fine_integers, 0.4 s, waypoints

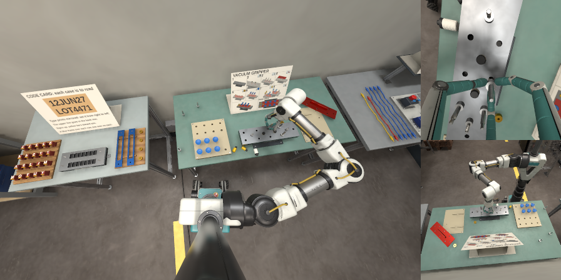R 527 -397 114, 0 0 -100, 99 -14 0, 15, tips 0 -14 199, 13 7 199, -12 7 198. Base. Camera 98 -9 959, 36 1 -93, 1 -100 -1
52659,-39739,11372,-23674,-20568,-8,1507,0,-1372,19853,1255,684,19874,-1167,735,19850,0,0,0

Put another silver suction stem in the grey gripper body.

52659,-39739,9172,-23627,-20523,-257,62,0,-490,19594,20,1,19417,-102,3,19436,2,-2,1
